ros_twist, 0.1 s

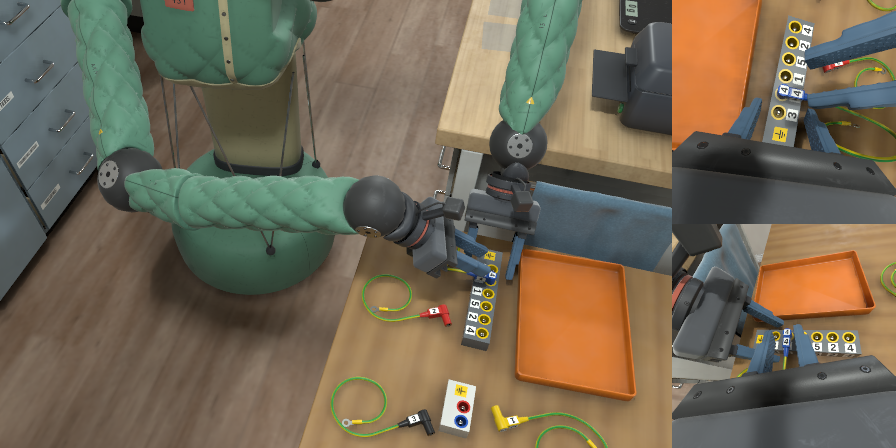R 687 575 81, -5 82 -57, 100 7 0, 28. L 660 601 28, 59 -10 -80, -17 -99 0, 60. Camera 1282 417 868, -63 -7 -77, -11 99 0

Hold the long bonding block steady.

right_twist: {linear: {x: 0.000, y: -0.004, z: 0.002}, angular: {x: 0.00, y: 0.00, z: 0.00}}
right_gripper: {position: 0.028}
left_twist: {linear: {x: 0.000, y: -0.001, z: -0.020}, angular: {x: 0.00, y: 0.00, z: 0.00}}
left_gripper: {position: 0.060}
